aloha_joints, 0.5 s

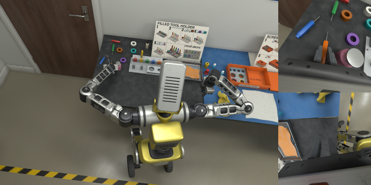R joints 115 95 -75 141 122 -115 -33, 208 -325 182, 0 0 -100, -100 7 0, 25. L joints 86 53 -100 91 -125 45 51, 614 281 17, 67 -5 -74, -7 -100 0, 17. Torso joints 303. Base. Camera -417 274 1387, 48 -12 -87, -13 -99 6
[1.504, 0.929, -1.753, 1.590, -2.179, 0.782, 0.891, 0.15, 2.006, 1.660, -1.314, 2.466, 2.124, -2.011, -0.575, 0.22, 0.303, 0.000, 0.000, 0.000]

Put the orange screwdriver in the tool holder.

[1.559, 0.956, -1.724, 1.633, -2.120, 0.848, 0.850, 0.00, 2.006, 1.660, -1.314, 2.467, 2.124, -2.011, -0.575, 0.22, 0.303, 0.000, 0.000, 0.000]
